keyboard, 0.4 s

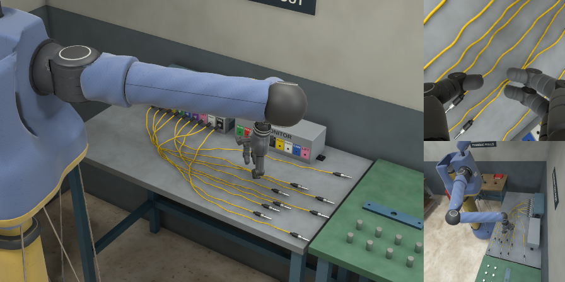R 141 1344 1887, -13 98 18, -17 -20 97, 32, tips 0 -28 159, 15 26 160, -15 26 160. Base. Camera 1414, 0 55 84, 100 0 0

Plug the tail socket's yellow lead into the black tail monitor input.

> d42 s103 k5 e16 l1
